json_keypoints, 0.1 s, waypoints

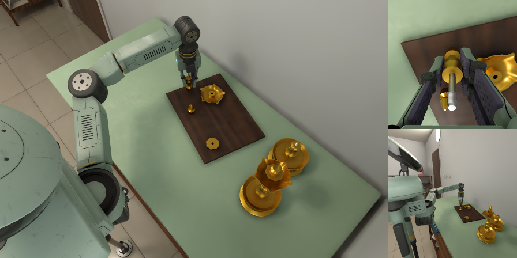R 740 255 75, 0 0 -100, 88 -47 0, 23. Base. Camera 278 -312 901, 34 40 -85, 75 -66 -1
{"arm": {"points": [740.1, 255.6, 195.4, 721.6, 265.4, 75.3, 759.3, 245.3, 75.5]}, "base": [0.0, 0.0, 0.000]}

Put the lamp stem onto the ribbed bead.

{"arm": {"points": [742.2, 235.8, 216.0, 733.1, 239.9, 96.0, 751.5, 231.4, 96.0]}, "base": [-0.5, 0.1, 0.000]}
